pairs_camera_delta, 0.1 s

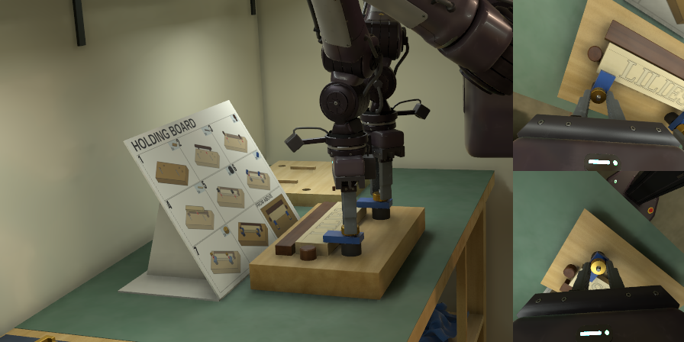R 235 38 1619, 6 97 23, 34 19 -92, 29. L 155 87 1424, 6 97 22, 4 -22 97, 29. Base. Camera 514, -6 -97 -22

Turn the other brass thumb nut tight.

R: position x=+0 y=+0 z=+0 rotation rx=+0.4 ry=+5.8 rz=+1.3 grip=+15 | L: position x=+1 y=-1 z=+1 rotation rx=+0.4 ry=+5.9 rz=+1.3 grip=+15 | base forward=+0 left=+0 turn_left=+0.0
